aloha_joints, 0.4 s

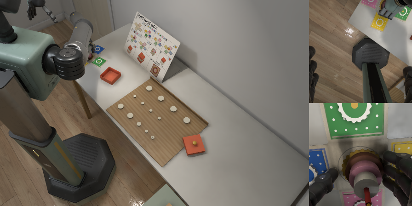R joints 78 -16 -119 34 -66 15 -19, 590 57 22, -3 1 -100, -96 26 3, 68, tips 0 -43 145, 23 41 146, 0 42 146, -23 42 146. L joints 131 39 -108 118 -84 32 -105, 449 184 396, 0 0 -100, 0 -100 0, 126, tips 0 76 145, 23 -74 147, 0 -74 147, -23 -74 147. Torso joints 807. Base. Camera -494 -779 1252, 55 17 -82, 31 -95 1
[2.291, 0.683, -1.876, 2.057, -1.467, 0.560, -1.824, 1.00, 0.000, 0.076, 0.145, 0.023, -0.074, 0.147, 0.000, -0.074, 0.147, -0.023, -0.074, 0.147, 1.360, -0.282, -2.081, 0.588, -1.149, 0.270, -0.328, 0.54, 0.000, -0.043, 0.145, 0.023, 0.041, 0.146, 0.000, 0.042, 0.146, -0.023, 0.042, 0.146, 0.807, 0.000, 0.000, 0.000]

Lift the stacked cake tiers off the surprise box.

[2.290, 0.681, -1.876, 2.056, -1.466, 0.560, -1.824, 1.00, 0.000, 0.076, 0.145, 0.023, -0.074, 0.147, 0.000, -0.074, 0.147, -0.023, -0.074, 0.147, 1.339, -0.325, -2.129, 0.478, -1.154, 0.366, -0.375, 0.54, 0.000, -0.044, 0.145, 0.023, 0.042, 0.146, 0.000, 0.042, 0.147, -0.023, 0.041, 0.147, 0.807, 0.000, 0.000, 0.000]
